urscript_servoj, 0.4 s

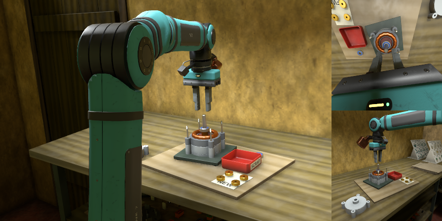R joints -12 7 89 0 83 11, 720 140 177, 0 0 -100, -1 100 0, 28. Camera -375 -445 509, 80 54 -26, 54 -84 -7
servoj([-0.2083, 0.1282, 1.5618, 0.0042, 1.4479, 0.1946])
rq_move(190)

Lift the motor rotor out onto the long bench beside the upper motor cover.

servoj([-0.2069, 0.1283, 1.5704, 0.0005, 1.4382, 0.1929])
